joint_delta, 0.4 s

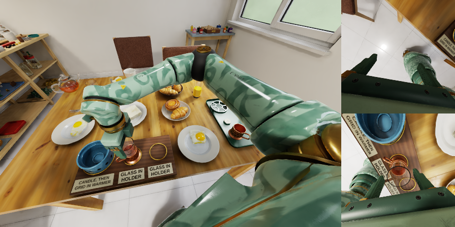R joints 105 17 -98 106 -120 99 1, 443 -19 128, 0 1 -100, 84 -55 0, 78. L joints 11 122 -11 128 131 -73 51, 366 402 189, -1 0 -100, 0 -100 0, 110. Torso joints 235. Base. Head -34 47. Camera 178 -44 519, 57 -38 -73, -55 -83 0

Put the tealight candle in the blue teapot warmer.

R534635506612516520504500 L501500500500500500500500 B500500500
